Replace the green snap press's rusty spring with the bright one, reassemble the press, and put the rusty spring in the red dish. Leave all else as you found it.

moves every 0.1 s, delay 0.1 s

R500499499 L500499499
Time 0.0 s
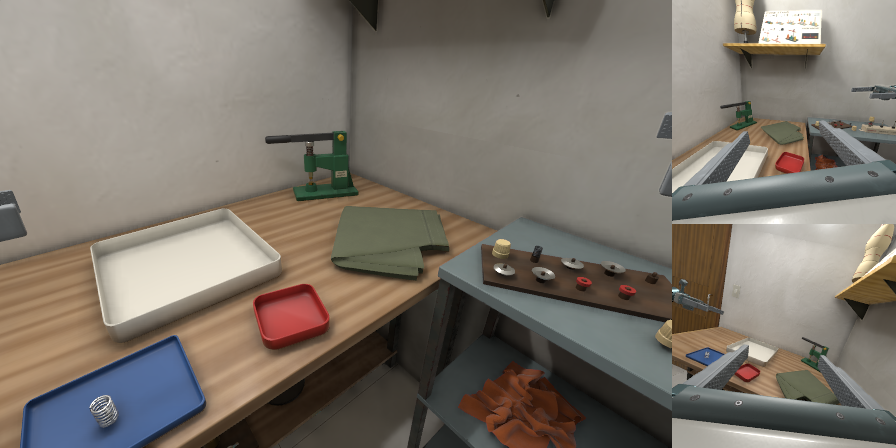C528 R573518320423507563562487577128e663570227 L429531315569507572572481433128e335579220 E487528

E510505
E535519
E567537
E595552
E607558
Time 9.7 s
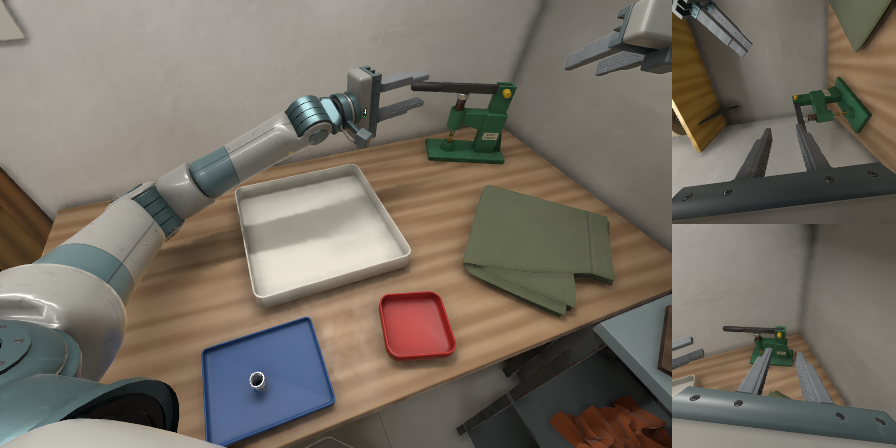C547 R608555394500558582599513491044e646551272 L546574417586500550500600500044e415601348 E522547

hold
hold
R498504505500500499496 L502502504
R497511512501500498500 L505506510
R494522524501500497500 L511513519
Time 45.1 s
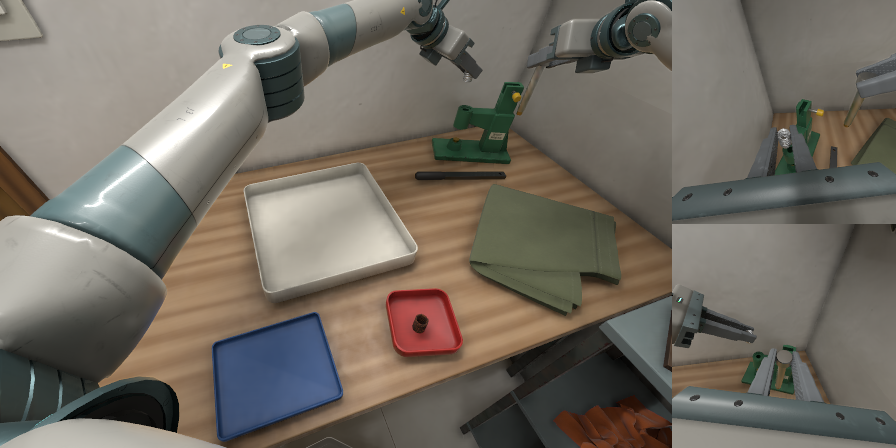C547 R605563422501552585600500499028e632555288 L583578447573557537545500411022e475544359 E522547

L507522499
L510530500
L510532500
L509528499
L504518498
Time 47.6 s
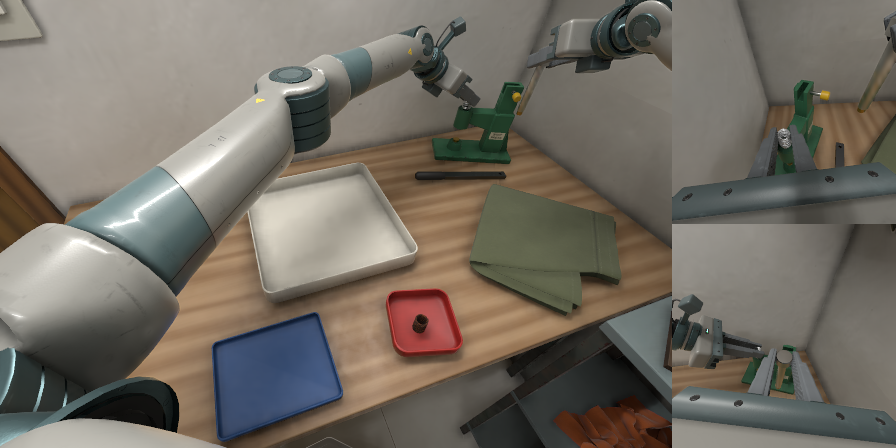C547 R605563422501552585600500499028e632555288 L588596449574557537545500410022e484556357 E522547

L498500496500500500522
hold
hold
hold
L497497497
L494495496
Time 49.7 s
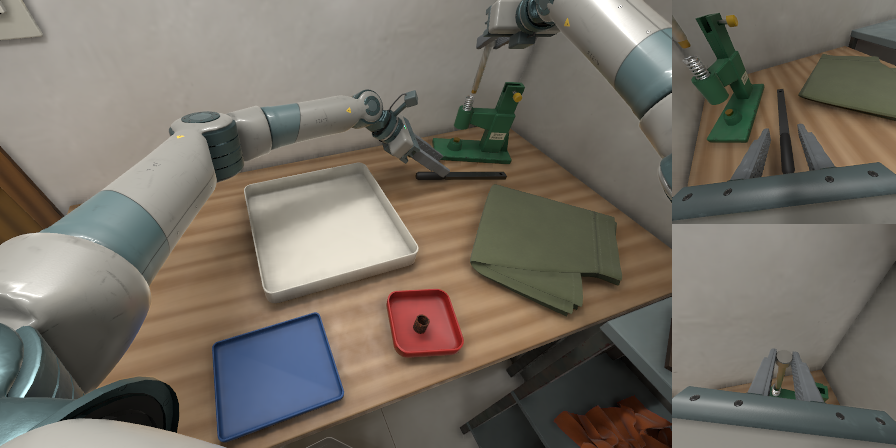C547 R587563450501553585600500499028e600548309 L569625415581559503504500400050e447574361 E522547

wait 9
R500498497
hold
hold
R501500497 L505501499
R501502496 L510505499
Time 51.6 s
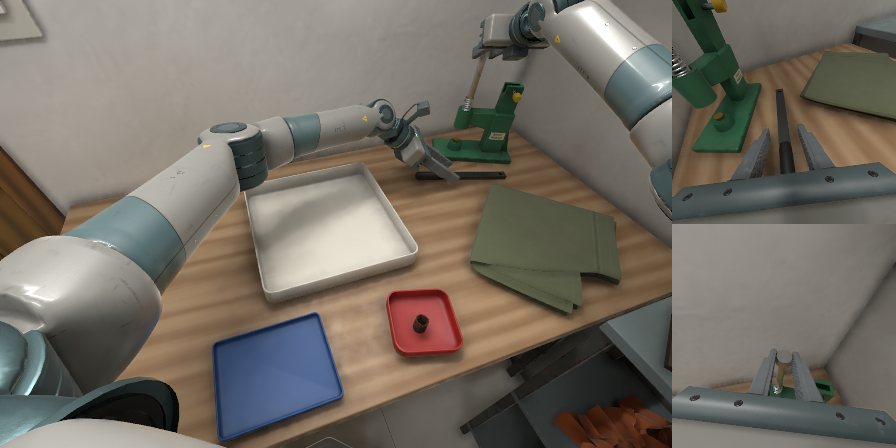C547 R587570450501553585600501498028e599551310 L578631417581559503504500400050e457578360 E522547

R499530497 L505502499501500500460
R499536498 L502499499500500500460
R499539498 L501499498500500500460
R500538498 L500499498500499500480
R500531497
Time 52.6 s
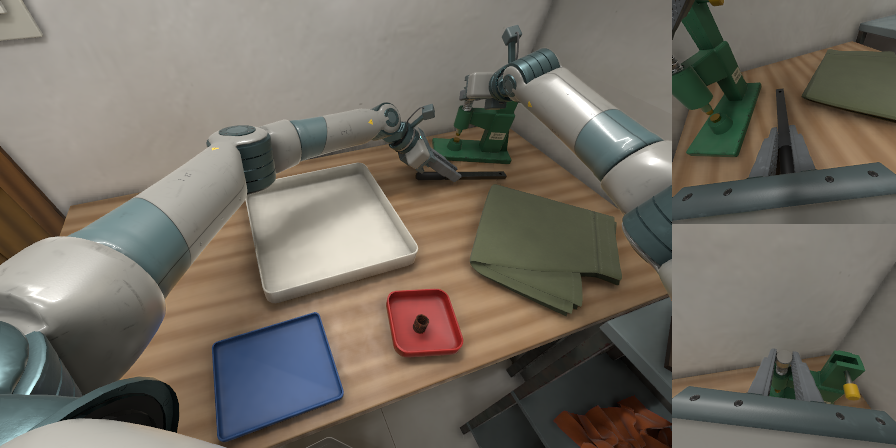C547 R586594450501553585600501499030e601566308 L580632416580560504505500400020e460579359 E522547

L490462499510501499500
L480457498515501498500e463474508
L471456498519502498500
R499498497 L464458498521503498500
R500496494500500500490 L460461499521503498500
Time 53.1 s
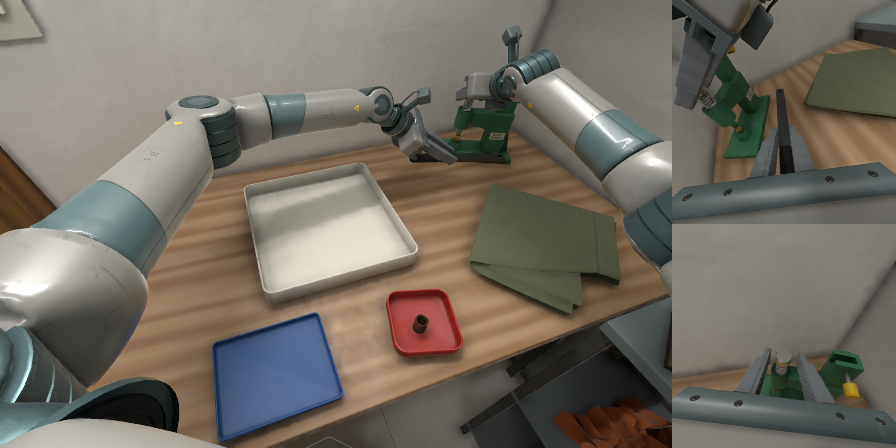C547 R586594450501553585600501499048e601566308 L572617417581557515503521402020e447569363 E522547

R500492487 L459464499522503498500
R502488479 L458465500522503499500
R505483470500501500500 L458464501522503499500
R511480464 L459463504522502499500
R519481461500502500500 L463462507522502498500e464487491
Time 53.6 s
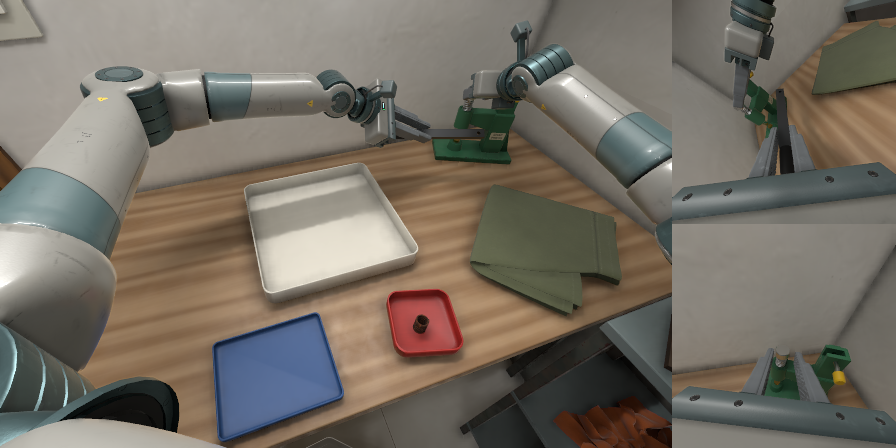C547 R588590442502553585600500498038e609566304 L553601418582548530500553415020e423557361 E522547

R527484461500503500500 L468461512522502498500
R535488465500504500500 L480460519523502498500
R539492471500504500500 L493462525523502499500
R537498481500503500500 L511466530523502498500
R532502490500503501500 L525471532522502498500
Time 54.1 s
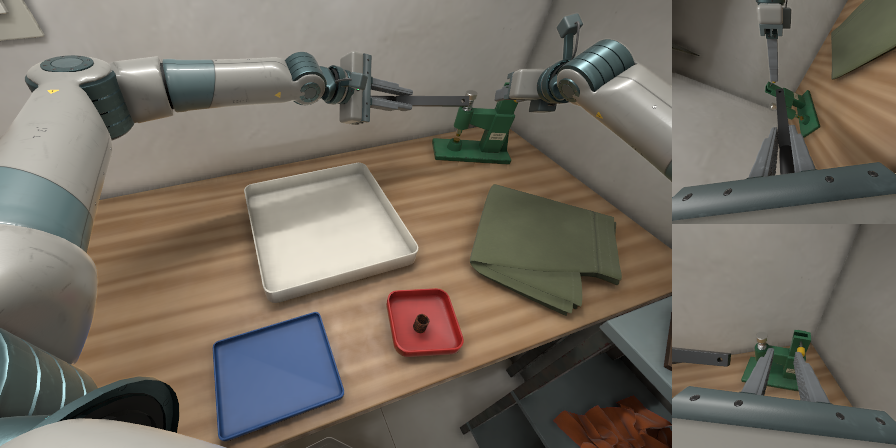C547 R601584427506552585600500492038e626566293 L542584427584534542498580440020e410552358 E522547

R522503496 L536479531522502498500
R512502499500501500500 L542484529523502498500
L546490525523501498500
L547495522523501498500
L546501519522501498500
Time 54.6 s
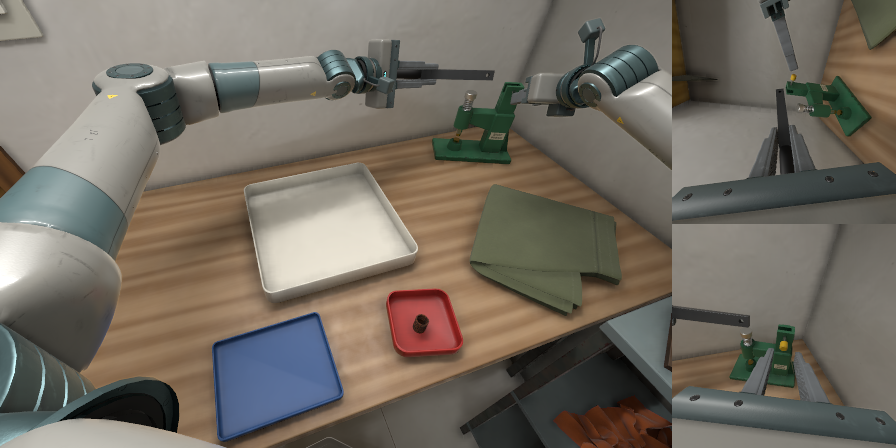C547 R609585426508552585600500490038e630567289 L560576441586516548498596471020e427557362 E522547

R500499499 L544506516521502498500
L536509510517501499500
L526508505513501499500
L514505501507500499500
hold
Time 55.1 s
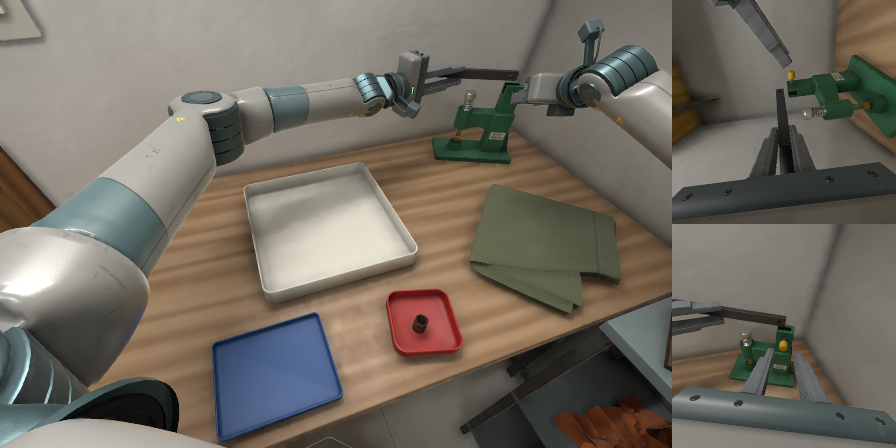C547 R609585426508552585600500490038e629567289 L576580448588502548499600498020e448567363 E522547

hold
hold
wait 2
L500498498501500499500
hold
hold
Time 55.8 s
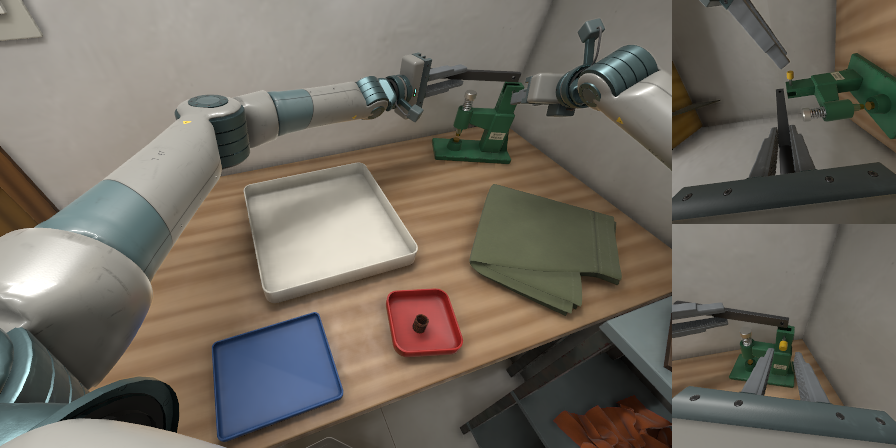C547 R609585426508552585600500490038e629567289 L577580448588501548499600500020e451568363 E522547

hold
hold
R499498499 L499498497
R498498500 L498498496
hold
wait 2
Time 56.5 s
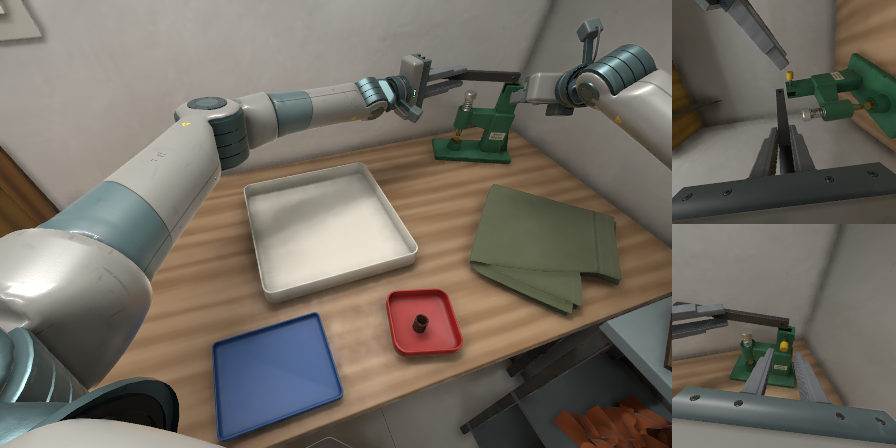C547 R608585426508552585600500490038e629567289 L577580447588501548499600500020e450569363 E522547

L500497498
hold
R500500500 L500498498
R500503505 L502499498
R500506511 L503501498
R500509516 L505503499
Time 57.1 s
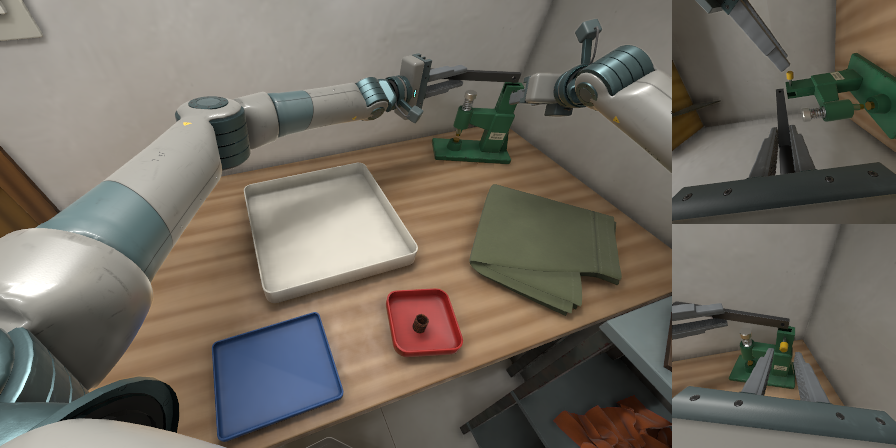C547 R608586428508552585600500490038e628567290 L577580448588501548499600500020e450569363 E522547

R500510516 L504504498
R500508512 L502503497
R500504507 L500501496
L499499495
R500499500500501500462 L499500496500500499500
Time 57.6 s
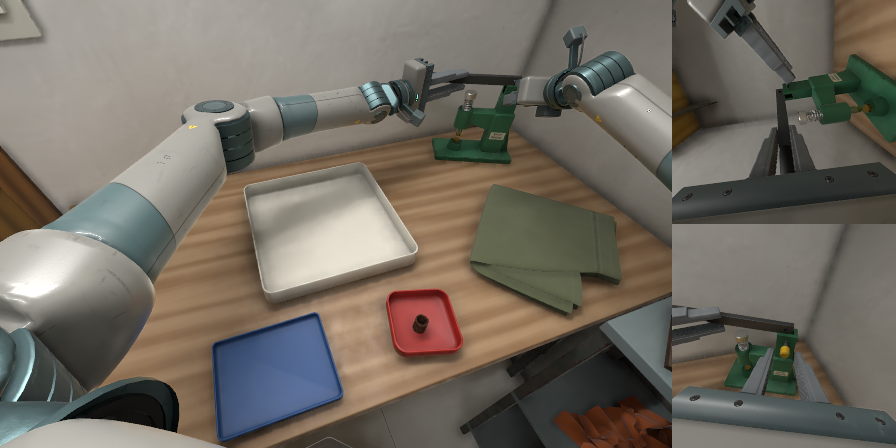C547 R609590434508552585600500490038e623568294 L578582447588501548499600500020e452570362 E522547

L500502496
L501505497
L501509498
L501509498
L501508498
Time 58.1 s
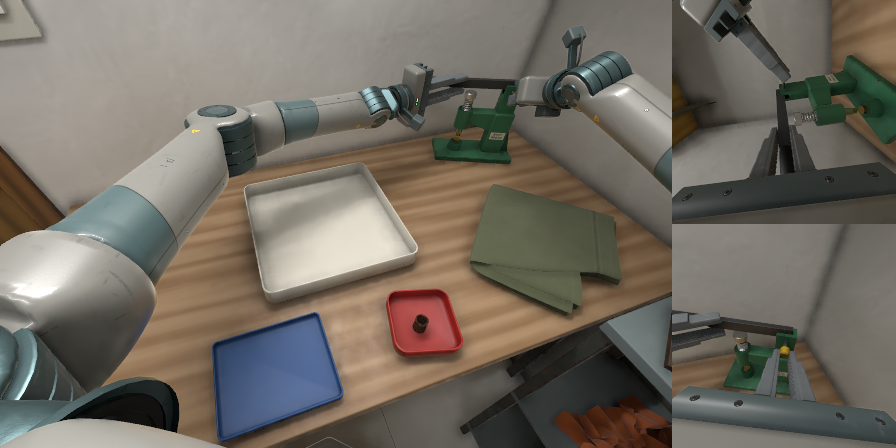C547 R609590434509553585599500490015e623568295 L579585447588501548500600500020e453572362 E522547

L501505498
hold
hold
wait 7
R499498500
R500498501499501500500
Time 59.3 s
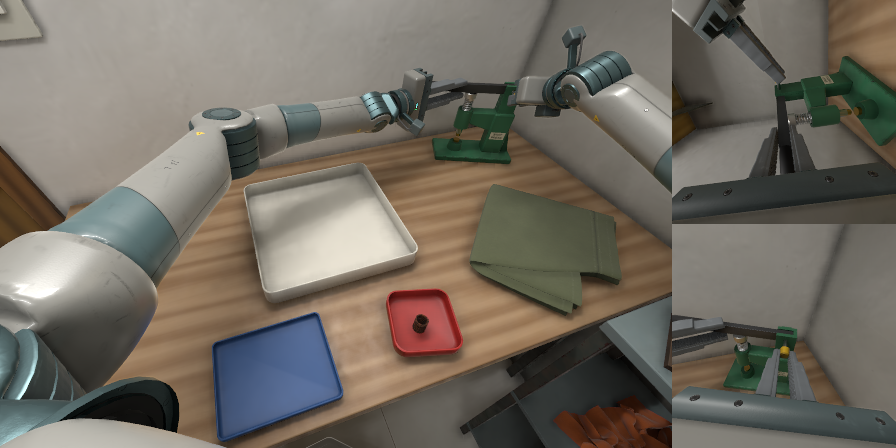C547 R609590434509553585599500490015e623568295 L579588447588501548499600500020e454573362 E522547

R500498504
R501498508
R501498510500501500500
R501498511
R501498511
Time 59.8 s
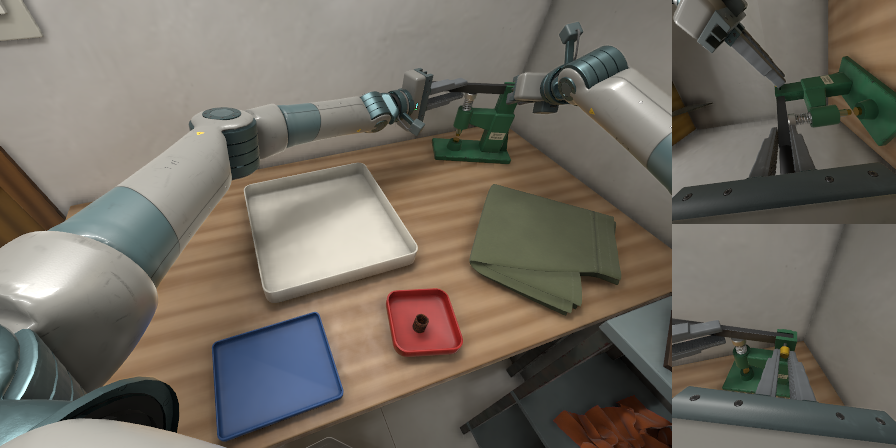C547 R609590437509554584599501489015e620567297 L579588448588501548499600500020e454573362 E522547

R501499510
R501499507
hold
R501499502
R501499500
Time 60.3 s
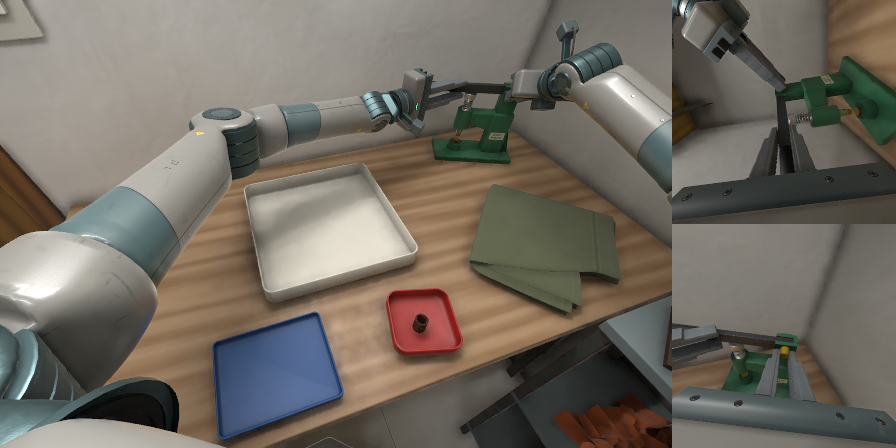C547 R609590440509554583599501488015e616566300 L579588448588501548499600500020e454573362 E522547

R500499498
R500499497
hold
hold
hold
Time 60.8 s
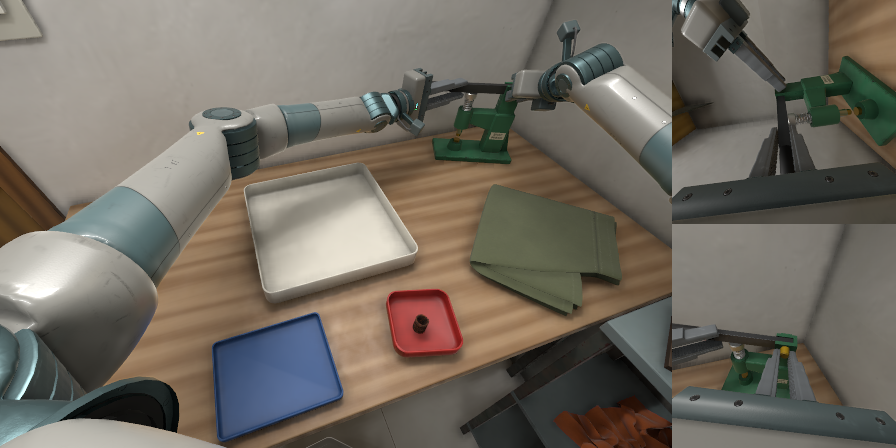C547 R609590439510554584599501488015e617566299 L579588447588500548500600500020e454573362 E522547

hold
hold
R500499497
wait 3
R500499497500500500529 L500498497500500500524
hold
hold
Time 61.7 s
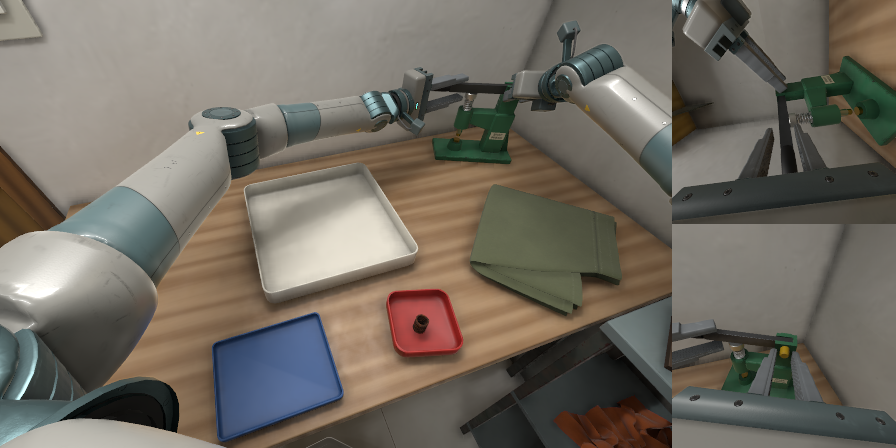C547 R609590439510554584599501488042e618566299 L579587447588500548500600500045e454573362 E522547

hold
R499497497 L497501497
R498494493 L493500494
R498488484e511494494 L485498489
R498481473e521493485 L475495481
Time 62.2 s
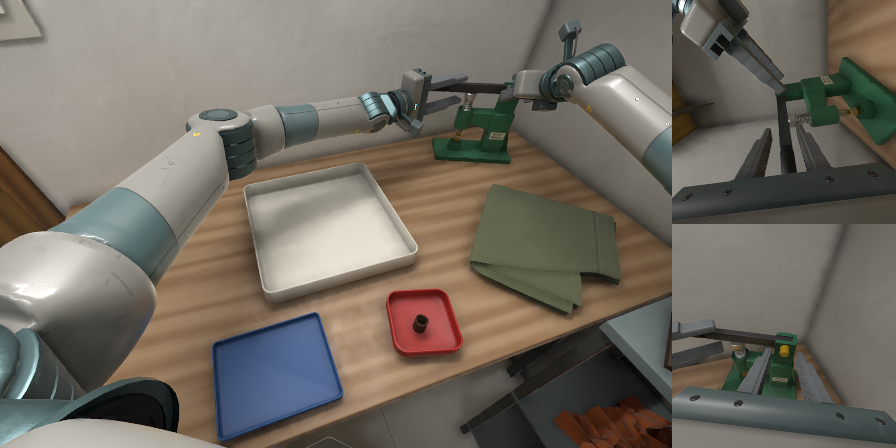C547 R609589438510554584599501488044e618566298 L578588446588501548499600500044e453573362 E522547

R498472463e527492480 L466492473
R498466456 L460488467
R498465456 L463486468
R498469461 L471488474e468519490
R499478472 L483492482e481509494
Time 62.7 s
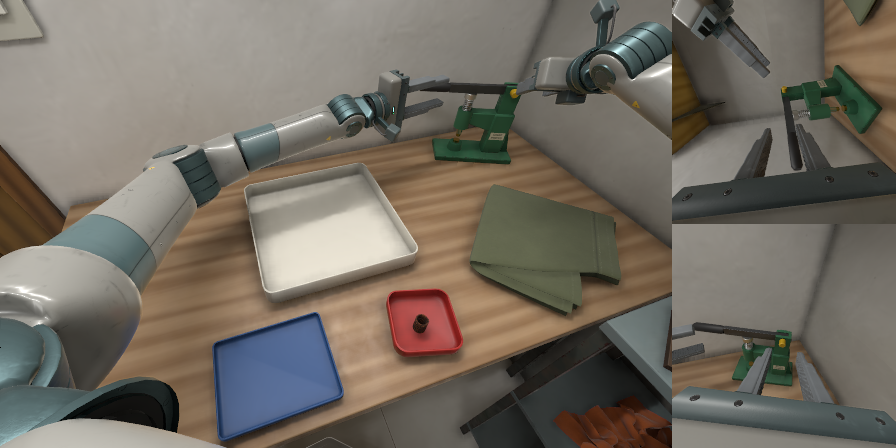C547 R608577421510553584599500488044e631563288 L563584435588501548499600499044e433588358 E522547

R500488484 Le492501498
L498498496
hold
hold
R499498498
hold
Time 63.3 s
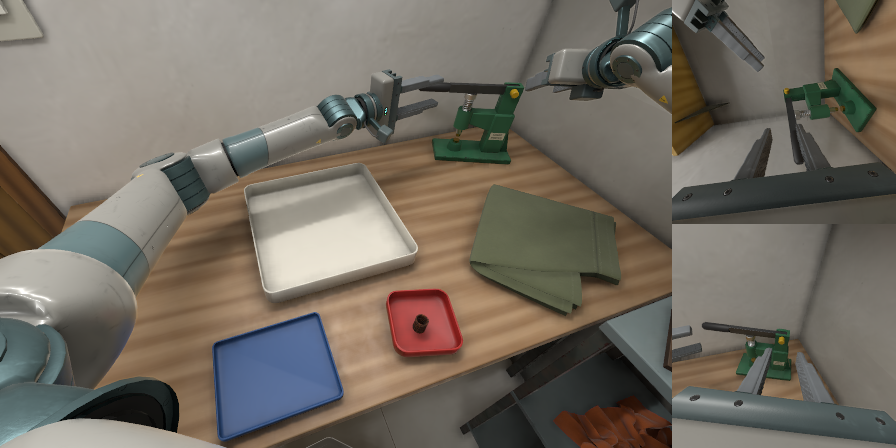C547 R608573416510554584599501488044e635560284 L559583433588501548499600500044e428590356 E522547

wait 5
L501499499
hold
hold
L500499498
L500499498
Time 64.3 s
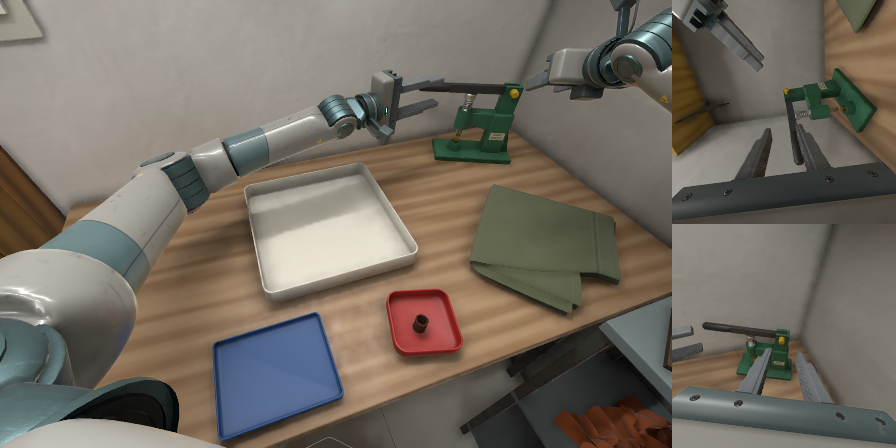C547 R608573416510554584599501488044e635560284 L560583433588501548500600500044e428590356 E522547

hold
hold
hold
hold
hold
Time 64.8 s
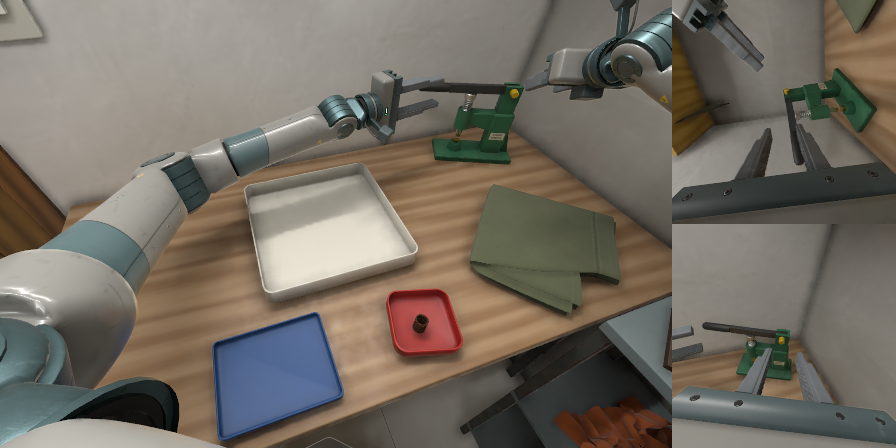C547 R608573416510554584599501488044e635560284 L560583433588501548500600500044e428590356 E522547

hold
hold
hold
hold
hold
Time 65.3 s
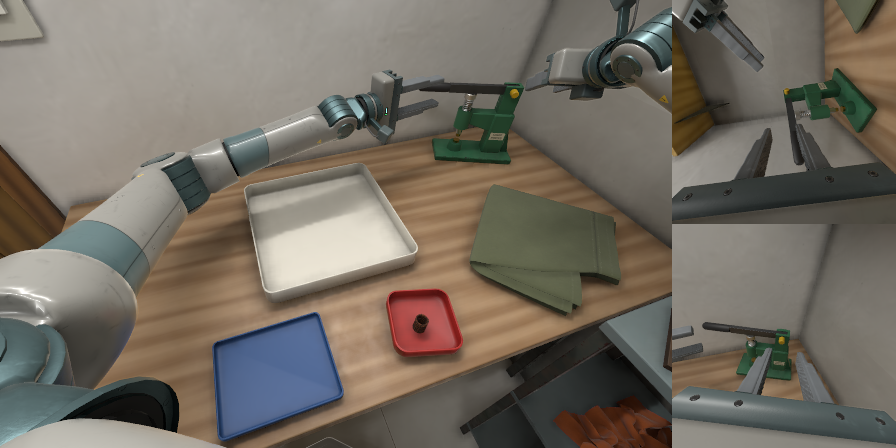C547 R608573416510554584599501488044e635560284 L560583433588501548500600500044e428590356 E522547

done
